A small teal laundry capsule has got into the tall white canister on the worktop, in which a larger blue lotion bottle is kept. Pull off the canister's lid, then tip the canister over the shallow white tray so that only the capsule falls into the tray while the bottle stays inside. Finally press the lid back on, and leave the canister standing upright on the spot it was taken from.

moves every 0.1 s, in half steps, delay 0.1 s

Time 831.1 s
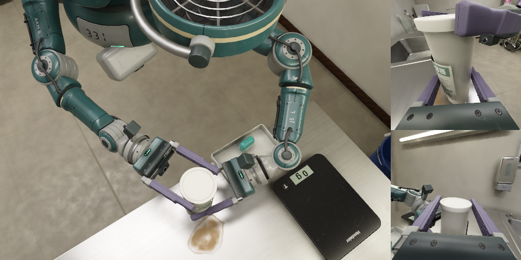C564 R506641289582483445445500417073e418644361 L496669289412533466464499593062e552632362

R496524500505500508500
hold
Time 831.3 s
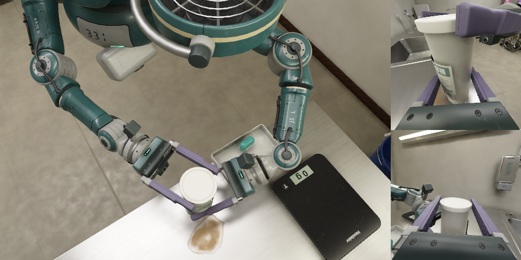C564 R506641289582484445445500417073e417644361 L496669289412533466464499593062e552632363

hold
R498522502
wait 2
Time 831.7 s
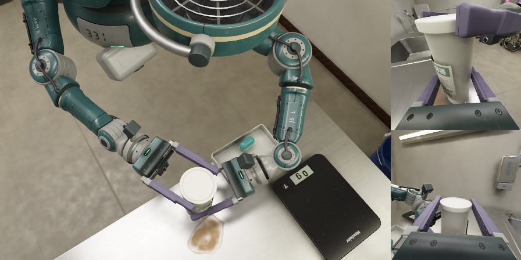C564 R506641289582485445445500417073e417643361 L496669289412533466464499593062e552632363

R498512500502502502500
R496504500500502500510 L498500502500500498518
